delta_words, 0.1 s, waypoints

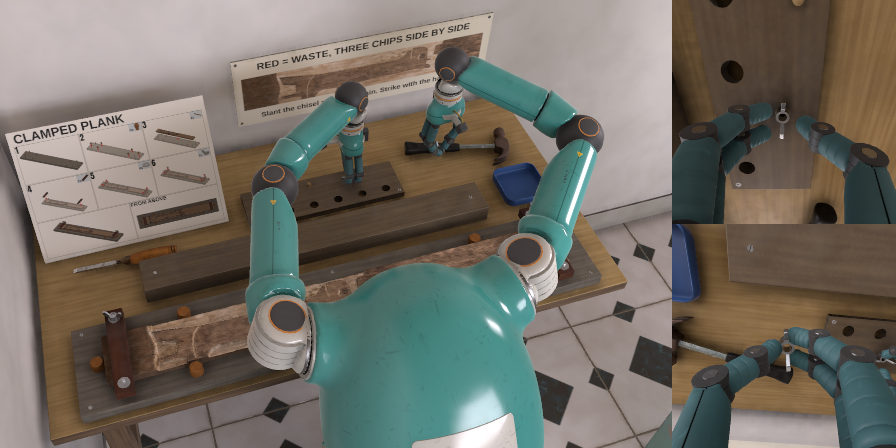R 246 1257 1284, 1 100 0, -90 1 -43, 4, tips 0 -10 145, 12 11 146, -12 11 146. L 37 1357 1295, -1 100 0, -24 0 97, 21, tips 0 20 146, 12 -19 146, -12 -19 147. Base. Camera 1376, 0 77 64, 100 0 0

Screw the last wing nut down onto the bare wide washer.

R right 0 cw 1 close 4t500510495i500492497m500492497 L down 13 tipaway 0 open 1t500500500i500500499m500500500 B500500500
